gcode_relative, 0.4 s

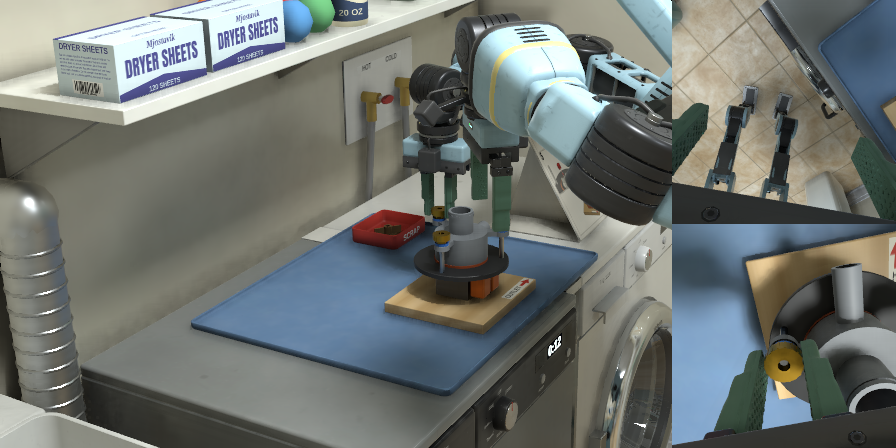R 420 -442 151, 0 0 -100, -81 59 0, 27. L 431 -20 306, 0 0 -100, 0 -100 0, 110. Base. Camera 735 1301 794, -8 -93 -35, -99 10 -5

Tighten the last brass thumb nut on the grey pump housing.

T1 G91 G1 X-0.3 Y-1.3 Z-0.2 A0.1 B0.0 C-46.6 S0.0
